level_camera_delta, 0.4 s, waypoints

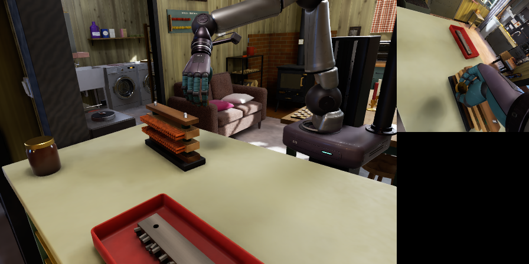R 9 177 731, 0 100 0, -21 0 -98, 25, tips 15 28 124, 21 68 125, 3 68 125, -12 63 122, -28 65 109. Base. Camera 1294, -1 35 94, 100 4 0

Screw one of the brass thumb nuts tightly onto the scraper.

R454478427500500500485t501517495i499488496m500494498r500500500l500500500 B500500500
